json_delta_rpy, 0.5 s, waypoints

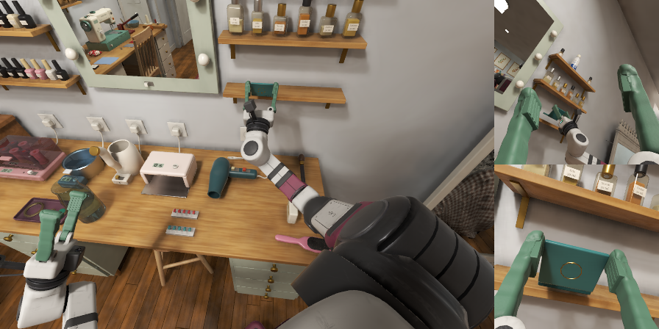R 563 -470 433, 63 -64 45, -72 -70 1, 68. L 495 81 398, 28 -64 72, -80 26 54, 86. Camera 113 -51 744, 53 -43 -73, -63 -78 0

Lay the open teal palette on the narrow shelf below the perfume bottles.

{"right": {"position": {"x": 35.2, "y": -29.7, "z": -10.3}, "rotation": {"roll": -0.8, "pitch": -1.2, "yaw": 0.8}, "grip": 0.58}, "left": {"position": {"x": -0.2, "y": 0.7, "z": 0.1}}}
